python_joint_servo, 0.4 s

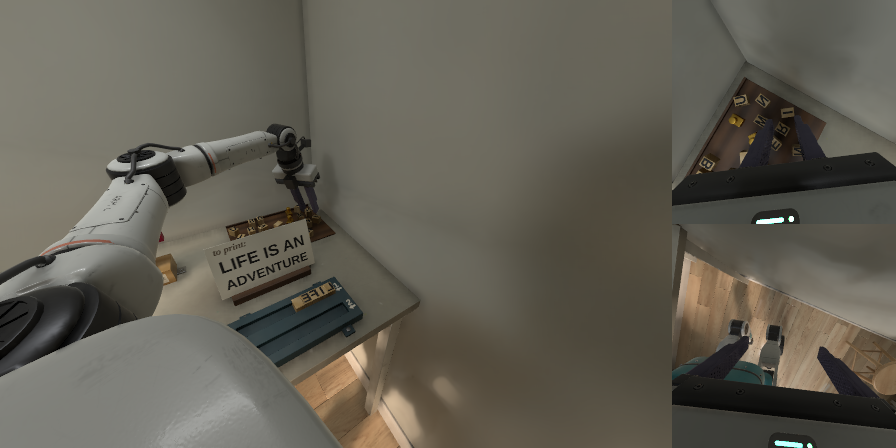R joints 135 51 -94 129 -49 96 -101, 273 -182 226, 0 0 -100, 0 -100 0, 128. L joints 100 73 -98 66 -90 73 -162, 537 603 75, 32 6 -95, 40 -92 7, 39. Torso joints 247. Base. Head 45 34. Camera 133 63 455, 58 59 -56, 71 -70 0
right.servo_j([2.354, 0.893, -1.647, 2.245, -0.852, 1.680, -1.767])
right.gripper.move(0.128)
left.servo_j([1.738, 1.274, -1.706, 1.161, -1.563, 1.282, -2.834])
left.gripper.move(0.039)
torso.move(0.247)
base.move(0.000, 0.000, 0.000)
head.move(0.791, 0.590)

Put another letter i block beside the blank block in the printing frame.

right.servo_j([2.354, 0.893, -1.647, 2.244, -0.851, 1.681, -1.767])
left.servo_j([1.738, 1.275, -1.706, 1.162, -1.563, 1.282, -2.833])
base.move(0.031, 0.000, 0.000)
head.move(0.789, 0.589)
